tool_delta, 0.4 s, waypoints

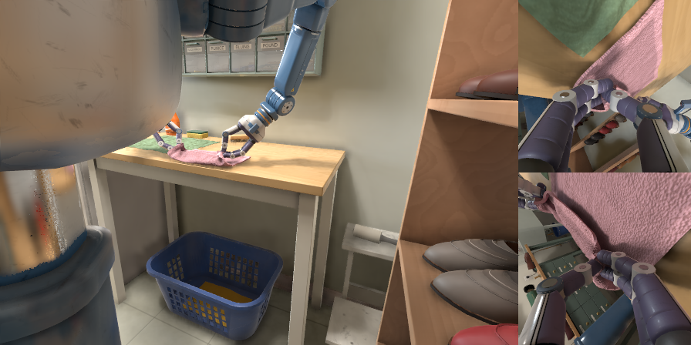R -99 181 791, -71 70 -11, 70 71 5, 0, tips 0 -12 143, 12 -1 146, -12 1 145. L -281 182 871, 65 74 -18, 73 -54 43, 0, tips 0 4 145, 12 2 144, -12 -8 147. Camera 1019, 1 29 96, 100 -2 0

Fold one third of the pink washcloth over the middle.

R502505503500501507500t500525485i500479487m500480488 L504500503500501491500t500473482i500516490m500526486
